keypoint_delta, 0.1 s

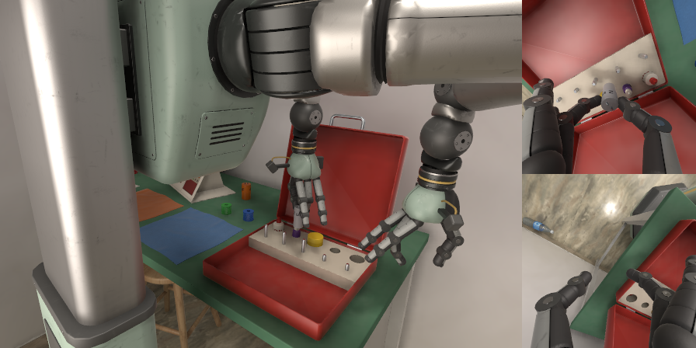R 310 336 534, 0 100 0, -100 0 2, 51, tips 0 -35 145, 23 103 129, 0 34 147, -23 103 129. L 107 337 759, 0 100 0, -32 0 95, 20, tips 0 20 145, 23 -85 143, 0 -17 146, -23 -85 143. Base. Camera 481, 1 31 95, 100 -2 0

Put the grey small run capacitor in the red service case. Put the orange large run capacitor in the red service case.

R500500500505500500496500500t500500500i500500500m500501500r500500500 L534502490510499487494500513t500490497i500500500m500513495r500500500 B500500500
